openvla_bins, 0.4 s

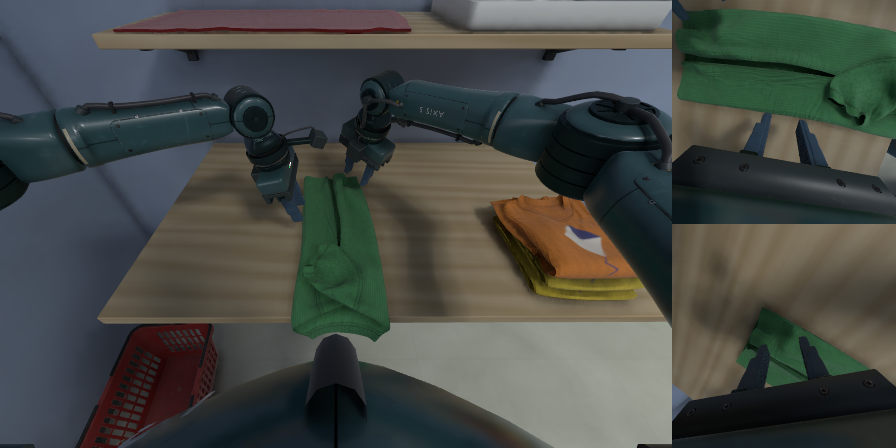R 50 -120 627, -15 51 85, 71 65 -27, 42. L -78 -33 536, 24 63 74, -1 77 -64, 35. Base. Head 0 45. Camera 1203, 0 -71 -71

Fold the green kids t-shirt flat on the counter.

127 132 127 112 149 170 87 130 113 146 129 128 128 75 128 128 128 128 128
